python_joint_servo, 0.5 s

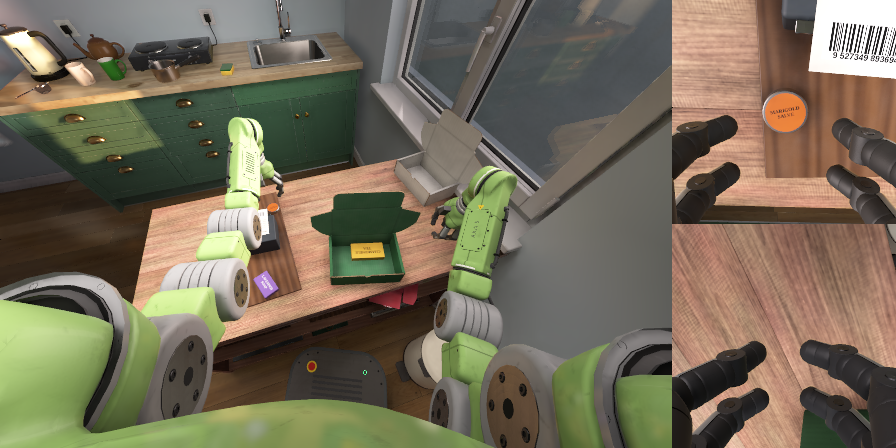R joints 16 -7 66 55 138 134 -62, 549 -299 898, 18 7 -98, -98 1 -18, 22, tips 19 -19 147, 18 19 147, -18 19 147, -18 -19 147. L joints 12 47 10 48 132 132 52, 660 319 888, 0 0 -100, -38 93 0, 63, tips 18 39 146, 18 -39 146, -18 -39 147, -18 39 147. Torso joints 685. Base. Camera 106 7 1521, 57 5 -82, 9 -100 0
right.servo_j([0.276, -0.114, 1.160, 0.957, 2.403, 2.332, -1.088])
right.gripper.move(0.022)
right.move_thumb(0.019, -0.019, 0.147)
right.move_index(0.018, 0.019, 0.147)
right.move_middle(-0.018, 0.019, 0.147)
right.move_ring(-0.018, -0.019, 0.147)
left.servo_j([0.208, 0.829, 0.172, 0.833, 2.299, 2.309, 0.903])
left.gripper.move(0.063)
left.move_thumb(0.018, 0.039, 0.146)
left.move_index(0.018, -0.039, 0.146)
left.move_middle(-0.018, -0.039, 0.147)
left.move_ring(-0.018, 0.039, 0.147)
torso.move(0.685)
base.move(0.000, 0.000, 0.000)

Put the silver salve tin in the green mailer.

left.servo_j([0.209, 0.851, 0.050, 0.791, 2.440, 2.080, 1.042])
left.move_index(0.018, -0.039, 0.147)
